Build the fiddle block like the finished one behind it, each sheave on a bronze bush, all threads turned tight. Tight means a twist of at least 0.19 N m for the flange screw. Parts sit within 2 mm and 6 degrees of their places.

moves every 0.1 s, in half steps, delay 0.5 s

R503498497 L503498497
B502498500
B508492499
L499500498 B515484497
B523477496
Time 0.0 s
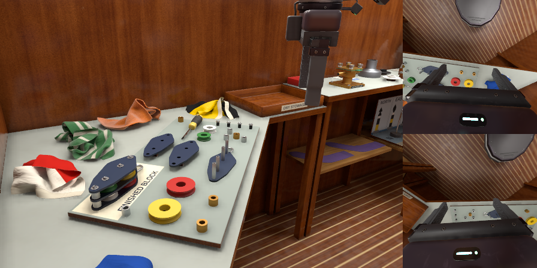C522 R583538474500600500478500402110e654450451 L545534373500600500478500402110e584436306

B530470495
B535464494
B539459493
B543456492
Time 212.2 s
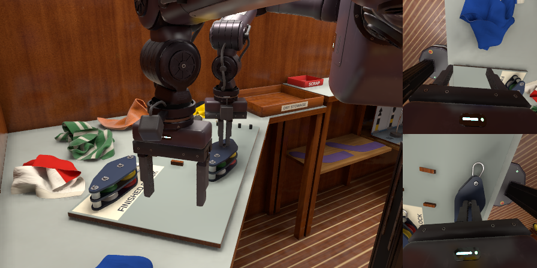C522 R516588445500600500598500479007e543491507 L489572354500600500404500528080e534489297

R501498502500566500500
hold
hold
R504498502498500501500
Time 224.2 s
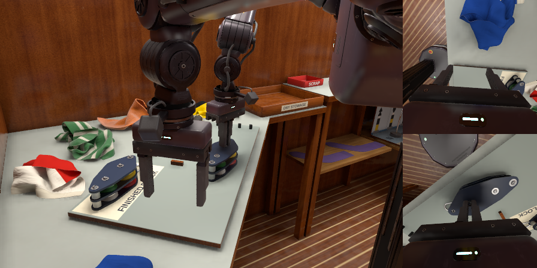C522 R517589444500600500416500446007e542468494 L489572354500600500404500528080e534489297

R504500502500616500500
R504500502499616498500
R503500500499616498500e499528511
R503500500500616500500
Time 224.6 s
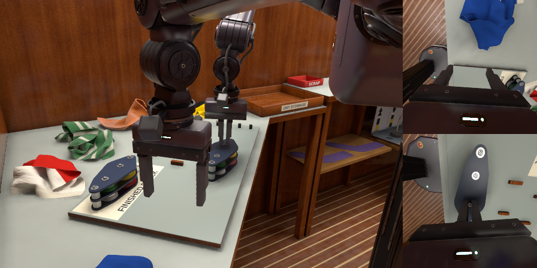C522 R516589445499600500405499532007e542475499 L489572354500600500404500528080e534489297

R503500500500616500500
R504500499500616500500
R504500499500616500500e500526510
R503500497500616500500
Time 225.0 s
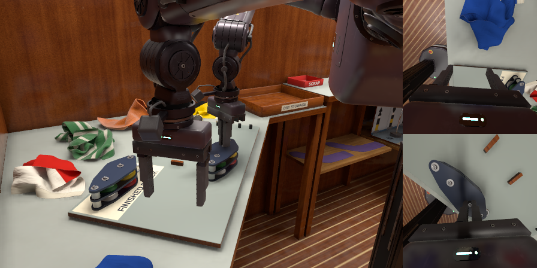C522 R516589445500600500465500594007e542482504 L489572354500600500404500528080e534489297

R502500499500616500500
R502500499498616501500e499508498
R502500499498616501500e500502500
R502500499500616500500e500506503
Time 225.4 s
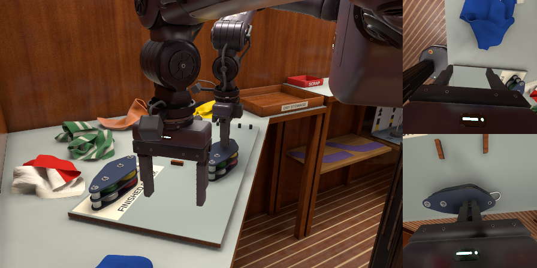C522 R517589445500600500551500586007e542488507 L489572354500600500404500528080e534489297

R502500499500616500500e499498498
R500500500498616501500
R500500500498616501500e500502500
R500500500498616501500e500500500
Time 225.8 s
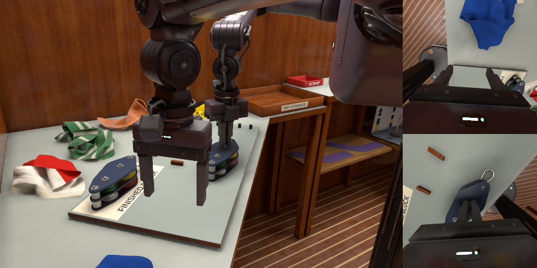C522 R517589445500600500599500515007e543491507 L489572354500600500404500528080e534489297

R500500500500616500500
R500500500500608500515e500520503
R500500500498568501500
R498500501498524501500
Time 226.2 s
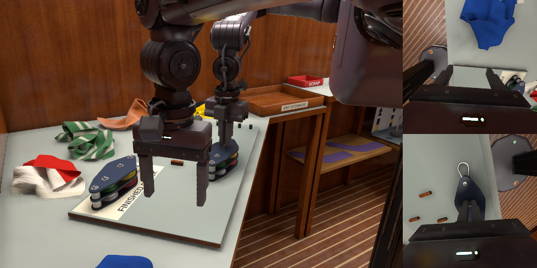C522 R517589445500600500566500425007e543492508 L489572354500600500404500528080e534489297

hold
hold
hold
hold
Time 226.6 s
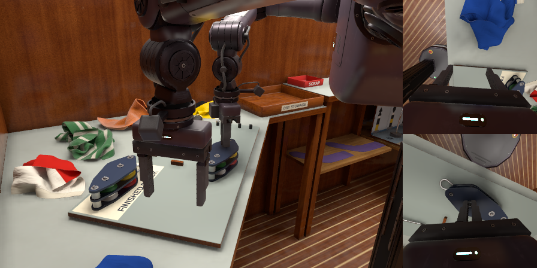C522 R517589445500600500510500400007e543494508 L489572354500600500404500528080e534488297

hold
hold
hold
R503498500501450502500
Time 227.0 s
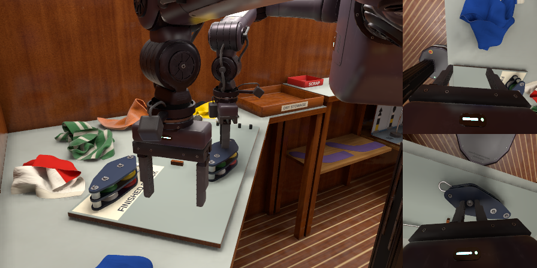C522 R516589445500600500508500400022e543495509 L489572354500600500404500528080e533488297

R503498500501402502500
R503500500500386500500e496474488
R503500503500384500500
R503498503500384500500
R503498500500384500500e497470487
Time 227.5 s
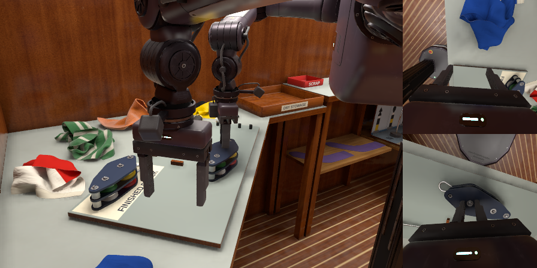C522 R517589445500600500513500401022e543494508 L489572354500600500404500528080e534488297

R503498500500384500500
R503498500500384500500
R503500500500384500500e497470484
R503500503500384500500
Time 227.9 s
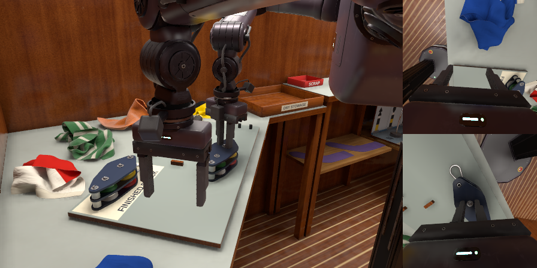C522 R517589445500600500584500447022e542488507 L489572354500600500404500528080e534489297

R503498503498384501500
R503498500498384501500e500468482
R503498500500386500500
R503498500500386500500
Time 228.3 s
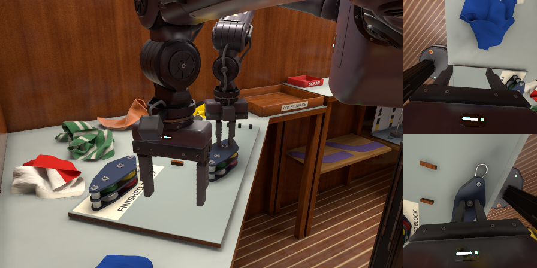C522 R517589444500600500595500532022e542482503 L489572354500600500404500528080e534489297

R503500500500384500500e500470474
R503500503500384500500
R503498503498384501500
R504498502498384501500e501488489
